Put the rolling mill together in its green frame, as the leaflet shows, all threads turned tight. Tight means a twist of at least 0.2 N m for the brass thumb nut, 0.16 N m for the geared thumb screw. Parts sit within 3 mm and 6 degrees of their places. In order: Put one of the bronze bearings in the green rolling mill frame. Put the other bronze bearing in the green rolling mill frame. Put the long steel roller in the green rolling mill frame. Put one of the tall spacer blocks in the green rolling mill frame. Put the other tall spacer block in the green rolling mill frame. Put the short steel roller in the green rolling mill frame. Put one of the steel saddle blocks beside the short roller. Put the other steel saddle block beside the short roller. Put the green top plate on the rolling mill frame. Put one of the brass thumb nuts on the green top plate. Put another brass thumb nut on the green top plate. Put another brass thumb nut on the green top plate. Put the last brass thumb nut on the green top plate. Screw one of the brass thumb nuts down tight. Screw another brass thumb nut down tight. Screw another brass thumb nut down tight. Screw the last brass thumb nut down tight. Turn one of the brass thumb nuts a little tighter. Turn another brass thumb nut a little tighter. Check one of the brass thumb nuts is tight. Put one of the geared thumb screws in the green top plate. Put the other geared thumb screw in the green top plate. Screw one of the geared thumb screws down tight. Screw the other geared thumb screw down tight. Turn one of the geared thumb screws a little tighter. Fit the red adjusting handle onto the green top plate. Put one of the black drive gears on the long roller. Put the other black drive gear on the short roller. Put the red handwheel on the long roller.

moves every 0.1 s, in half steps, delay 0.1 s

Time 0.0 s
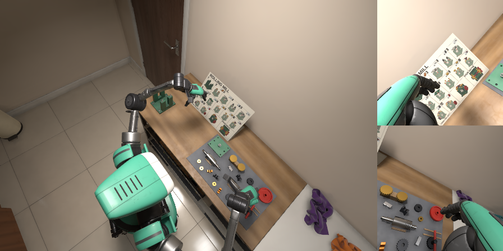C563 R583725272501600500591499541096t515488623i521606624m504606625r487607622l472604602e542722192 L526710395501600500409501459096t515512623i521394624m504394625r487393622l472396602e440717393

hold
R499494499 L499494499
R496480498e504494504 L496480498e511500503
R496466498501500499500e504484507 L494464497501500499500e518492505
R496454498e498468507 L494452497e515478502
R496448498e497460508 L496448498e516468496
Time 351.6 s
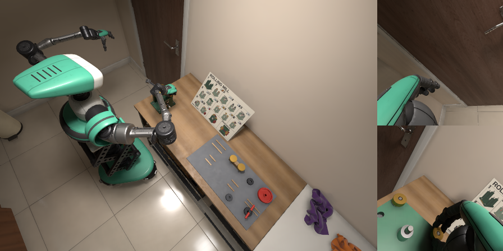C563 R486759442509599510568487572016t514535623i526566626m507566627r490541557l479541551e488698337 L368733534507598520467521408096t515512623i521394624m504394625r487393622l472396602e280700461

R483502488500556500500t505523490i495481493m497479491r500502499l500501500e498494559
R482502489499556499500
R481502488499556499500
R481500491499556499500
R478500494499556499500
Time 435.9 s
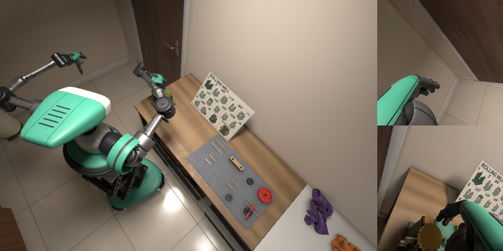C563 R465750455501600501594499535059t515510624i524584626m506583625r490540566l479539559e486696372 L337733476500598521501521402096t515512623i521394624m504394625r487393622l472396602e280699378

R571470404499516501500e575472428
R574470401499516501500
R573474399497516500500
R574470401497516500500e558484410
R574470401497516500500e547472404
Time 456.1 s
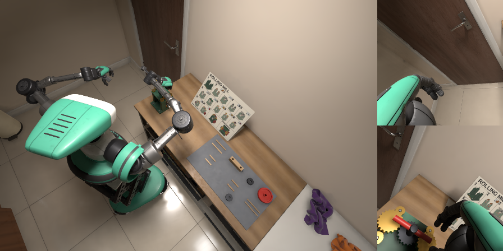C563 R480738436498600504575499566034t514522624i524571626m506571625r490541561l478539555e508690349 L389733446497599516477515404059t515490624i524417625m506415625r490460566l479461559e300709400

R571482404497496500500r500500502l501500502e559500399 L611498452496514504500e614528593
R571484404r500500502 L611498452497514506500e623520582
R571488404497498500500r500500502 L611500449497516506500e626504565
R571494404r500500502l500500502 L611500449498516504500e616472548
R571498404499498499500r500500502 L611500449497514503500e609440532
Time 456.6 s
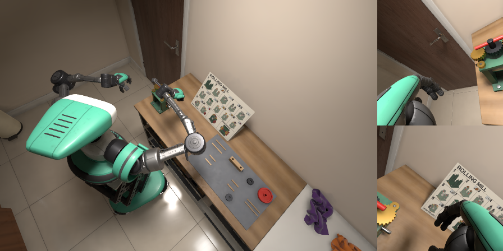C563 R499734411498600503574499568035t515522624i524571626m507572625r490541564l479539558e523691321 L419733433494599513464510407060t515491624i524416625m506416625r490460566l479461560e331716424

R572500401496496498500 L609500447497514503500e603424519
R572500401r500499501 L608498449498514504500e606428508
R571498404497498500500 L607498450498514504500e606434497
R570502405499498499500 L609500450496514504500e608452490
R571500406499498499500 L611498452497514503500e610472483
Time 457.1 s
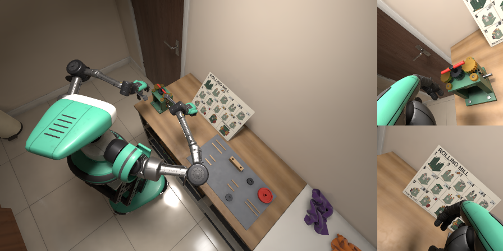C563 R518734385499600502572499569035t515522624i524571626m507572625r490540566l478539560e527700289 L448733419491599513453507412060t515491624i524416625m506416625r490460566l479461560e361698429

R571498406497498500500e484528441 L609500450497516503500e607486474
R569498406497498500500e461552411 L609506450497516503500e603494467
R569500406500496497500 L606518453497514503500e599504463
R563500415 L591546459497512503500e579518468
R552496433499498499500 L563578471497510500500
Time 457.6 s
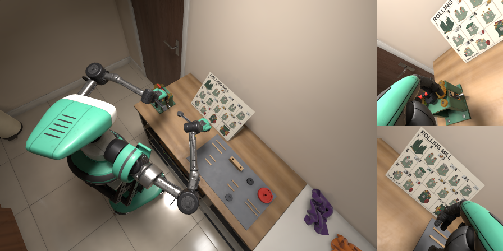C563 R537734360501600501570499571035t515522624i524571626m507572625r490540566l479539560e517713263 L477735406487598512442502419060t515491624i524416625m506416625r490460566l479461560e389694421

R533500453 L533606486497508500500
L511616498499506499500
R501498499 L501620501
L499618501499502499500
L499606499
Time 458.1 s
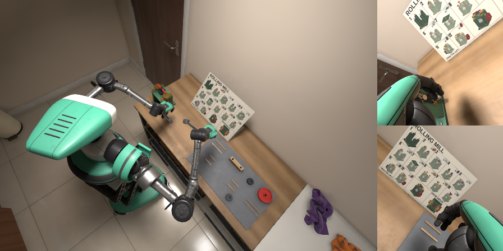C563 R543734352501600501570499571035t515522624i524571626m507572625r490540566l479539560e512718256 L483764403487598511438501422060t515491624i524416625m506416625r490460566l479461560e398706418

L499588499500502500500
L499560499500502500500
L499526499
hold
hold
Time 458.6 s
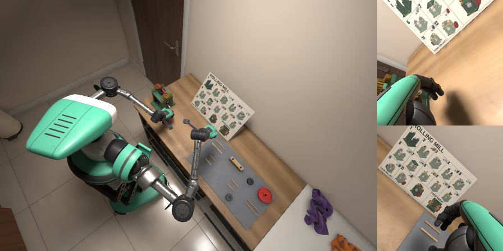C563 R543734352501600500570499571035t515522624i524571626m507572625r490540566l479539560e512718256 L483780403486598511437500423060t515491624i524416625m506416625r490460566l479461560e399717418

hold
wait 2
B499496499
B497490496
L501500499 B496484493
B494478490
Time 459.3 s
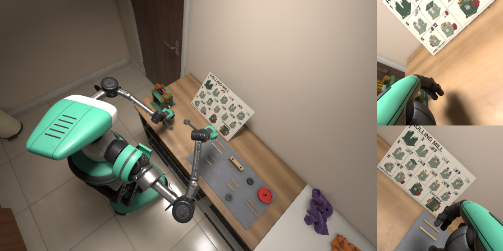C563 R544734350501600500571499571035t515522624i524571626m507572625r490540566l479539560e513718254 L485780401487599511436500423060t515491624i524416625m506416625r490460566l479461560e400717416

B492471488
B490466486
B489462484
B488458482
R500500497 B488456481
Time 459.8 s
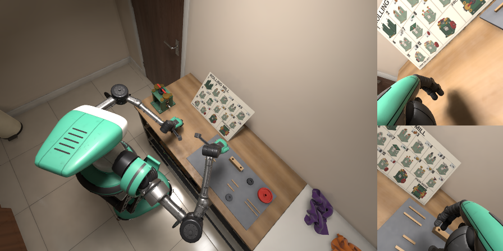C563 R558734329501600500574499567035t515522624i524571626m507572625r490540566l479539560e521718238 L502780384487598512432500427060t515491624i524416625m506416625r490460566l479461560e416717405

B487455481
B487455481
B487456481
B488458481
B489461483
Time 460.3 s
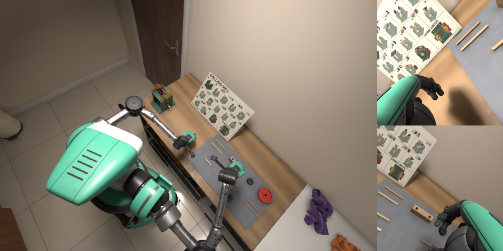C563 R576734300501600500579499562035t515522624i524571626m507572625r490540566l479539560e532718212 L523780359488598513427500432060t515491624i524416625m506416625r490460566l479461560e439717386

B491465485
B492470487
B493476490
B495482493
B497489495
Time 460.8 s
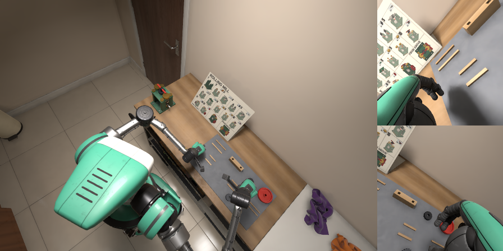C563 R587734279501600501582499558035t515522624i524571626m507572625r490540566l479539560e539718192 L537780341489598514424500435060t515491624i524416625m506416625r490460566l479461560e455717371

B499495498
B499495498
B499489496
B499481492
B498474489
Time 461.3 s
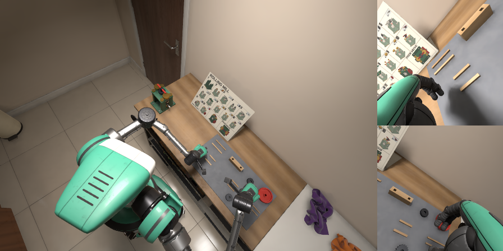C563 R589734275501600500582499557035t515522624i524571626m507572625r490540566l479539560e541718187 L540780337489599513423500436060t515491624i524416625m506416625r490460566l479461560e460717367

B497467487
B496462485
B496457483
B495454481
B495452480
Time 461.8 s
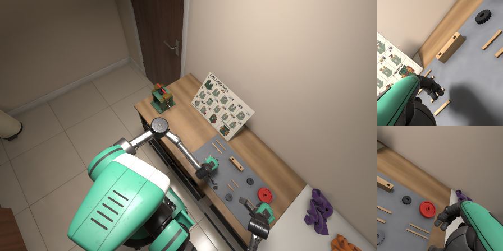C563 R603734252501600500585499552035t515522624i524571626m507572625r490540566l479539560e549718169 L558780316490598514420500441060t515491624i524416625m506416625r490460566l479461560e477717353

B495451480
B495451480
B495453481
B496457482
B496461484
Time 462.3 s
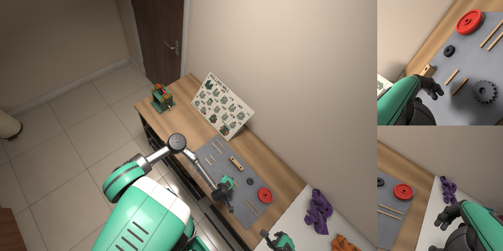C563 R619734221501600500589499546035t515522624i524571626m507572625r490540566l479539560e558718143 L578780289491598515415500447060t515491624i524416625m506416625r490460566l479461560e500717331

B497466486
B498472489
B498479492
B498487495
B500494497
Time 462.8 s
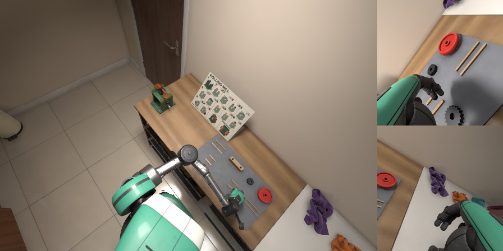C563 R627735203501600500591499542035t515522624i524571626m507572625r490540566l479539560e564718126 L590781272491598516413500450060t515491624i524416625m506416625r490460566l479461560e515717317

hold
hold
hold
hold
hold
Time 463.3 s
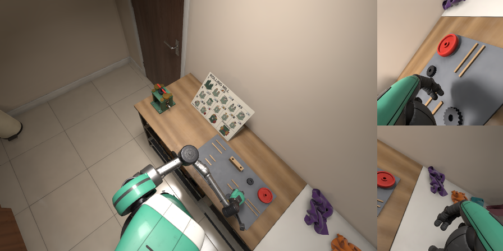C563 R627734203501600500591499542035t515522624i524571626m507572625r490540566l479539560e564718124 L590780272492598515413500451060t515491624i524416625m506416625r490460566l479461560e516717315

hold
hold
L491512511
L484526521499498499500
L484536518
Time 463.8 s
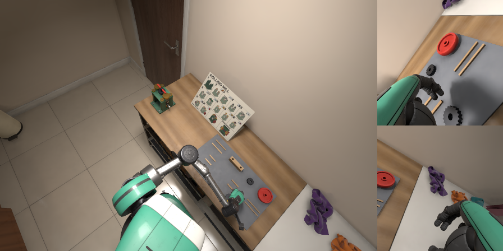C563 R627734202501600500591499542035t515522624i524571626m507572625r490540566l479539560e564718124 L589782273492598515413500450060t515491624i524416625m506416625r490460566l479461560e516717316

L490540510
L494536505
L500526503500498500500
L500514500
hold
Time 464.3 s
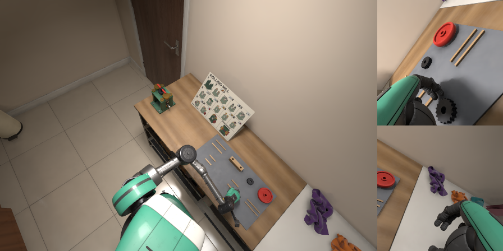C563 R627734202501600500591499542035t515522624i524571626m507572625r490540566l479539560e564718124 L587791275492599515414500449060t515491624i524416625m506416625r490460566l479461560e513722318

hold
Lt500497500i500503500m500503500
Lt500495500i500505500m500505500
Li500505500m501505500
Lt500496500i500505500m501505500
Lt500496500i500505500m500505500
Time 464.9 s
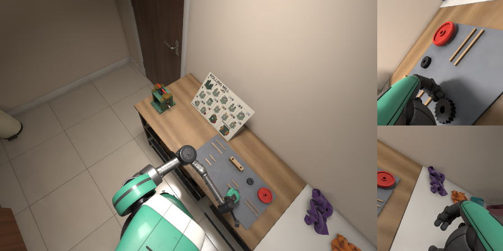C563 R627734202501600500591499542035t515522624i524571626m507572625r490540566l479539560e564718124 L587791275492599515414500449052t515487624i524420625m506420625r490460566l479461560e514722318

Lt500496500i500505500m500505500
Lt500496500i500505500m500505500
Lt500496500i500505500m500505500
Lt500496500i499500500m500505500
Lt500496500i500499500m500505500
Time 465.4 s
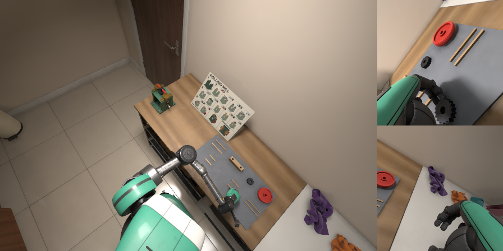C563 R627734202501600500591499542035t515522624i524571626m507572625r490540566l479539560e564718124 L587791275492599515414500449038t515481625i524427626m506428626r490460566l479461560e514722318

Lt500492499i500505499m500504499l500500499
Lt501483496i499510498m500508497r500500497l500500497
Lt501483496l501500497
Lr500500497
Lt501482496i499510498m499510497r500500497l501499497
hold
Lt501481496r500500497l500500498
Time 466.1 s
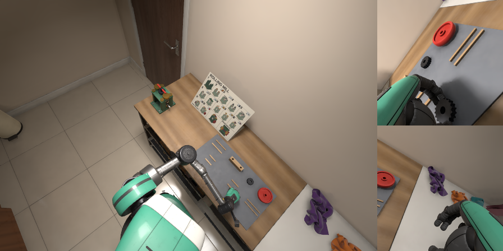C563 R627734202501600500591499542035t515522624i524571626m507572625r490540566l479539560e564718124 L587791275492599515414500449035t515479624i523428625m506429625r490460562l479461556e514722318

Li499511498r500499497l500500498
Lt501480495l500500498e491528503
L500498500m500510496r500499498l500499498e482562501
Lt502479495r500499498e475580496
Lt502478495i499511498l500499499e474580489
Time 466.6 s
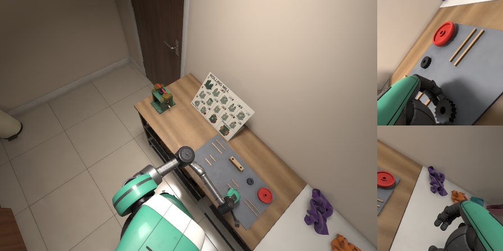C563 R627734202501600500591499542035t515522624i524571626m507572625r490540566l479539560e564718124 L587791275492599514414500449035t515479624i524428625m506430625r490459558l479460552e512728318

L500500500m500511497r499499499l500499499e475578482
Lt502477494i499512497r499499499e475576476
Le474572469
L500498497t502476494m500512496r500498499e474568464
Le475564458
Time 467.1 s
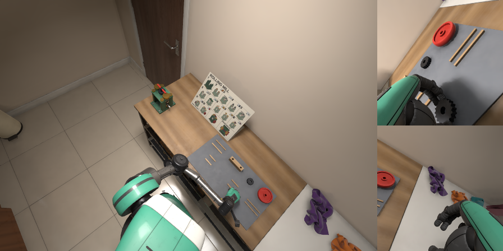C563 R627734202501600500591499542035t515522624i524571626m507572625r490540566l479539560e564718124 L587791275491599514414500449035t515479624i524429625m506430626r490458556l478458551e505749313

L499498499t502475493i498512497e476560454
L499480501e488534470
L497460503499500499500
L476454525490498495500
L449460548481494491500
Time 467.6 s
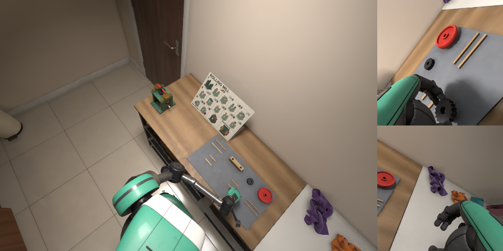C563 R627734202501600500591499542035t515522624i524571626m507572625r490540566l479539560e564718124 L586786276492599513414500449035t515479624i524429625m507430626r490457556l478458551e501760304

L424476571471492486500
L409488584465490486500
L402494588462488486500
L403494587461488484500e343502548
L405496586461490484500e337482539
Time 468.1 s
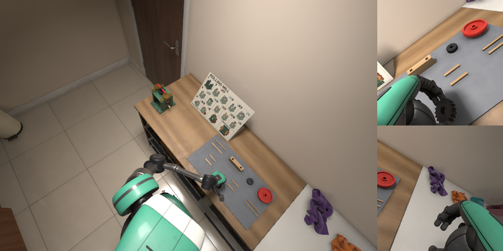C563 R627734203501600500591499542035t515522624i524571626m507572625r490540566l479539560e564718124 L565781295505599484418495442035t515479624i524429625m507430626r490457556l478458551e474766318

L405498586459490486500
L403498587459490486500
L403498587461488484500
L406498584464488485500e359420492
L409496582464490485500e383428477
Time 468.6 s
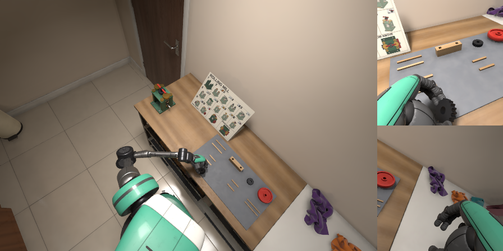C563 R627734203501600500591499542035t515522624i524571626m507572625r490540566l479539560e564718124 L540780317522585452423485438035t515479624i523429625m507430626r490457556l478458551e430755324

L412496582464490485500e414472452
L409498584462488483500e440516430
L405500589463488480500
L403500587463490480500
L404500584462490483500
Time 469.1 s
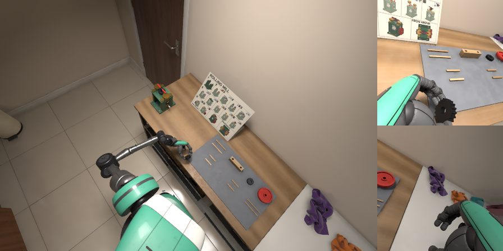C563 R627734202501600500591499542035t515522624i524571626m507572625r490540566l479539560e564718124 L516779339541560431426477437035t515479624i523428625m507430626r490457556l478458551e409750311

L405502583462490483500
L406504581461490482500
L409502579462490483500
L421502568467492485500
L436502554474494486500
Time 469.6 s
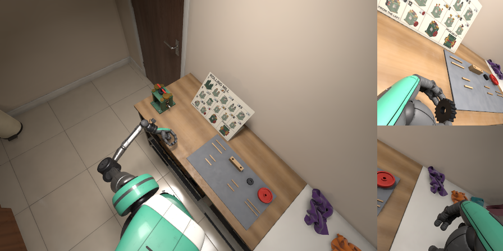C563 R627734202501600500591499542035t515522624i524571626m507572625r490540566l479539560e564718124 L492777360556527422428469438035t515479624i523428625m507430626r490457556l478458551e410755307

L462502530483498491500
L487502509
hold
hold
hold
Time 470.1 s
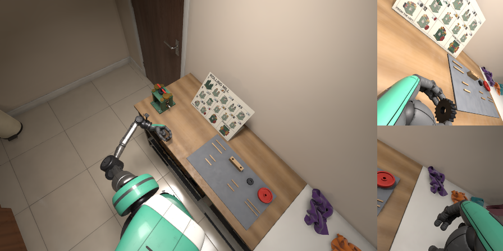C563 R627734202501600500591499542035t515522624i524571626m507572625r490540566l479539560e564718124 L485777366559516421427467440035t515479624i523428625m507430626r490457556l478458551e413755310

hold
B500501500
B501505500
B502513500
B503521500
B503529500
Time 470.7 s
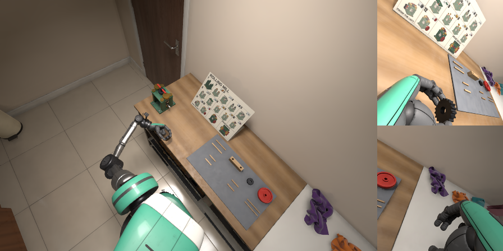C563 R626735205501600501591499542035t515522624i524571626m507572625r490540566l479539560e563718126 L484777368558516420427467440035t515479624i523428625m507430626r490457556l478458551e412755312

B504536501
B505543501
B506548501
B507553501
L499500501 B507556501
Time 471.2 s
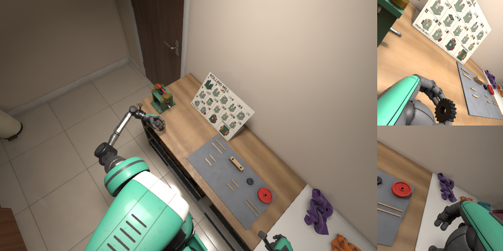C563 R613734224501600500591499542035t515522624i524571626m507572625r490540566l479539560e552718143 L471777387559516421428467440035t515479624i523428625m507430626r490457556l478458551e400755329

B507560501
B508562501
Lt503475493m499513495 B508563501
B508563501
B508562501
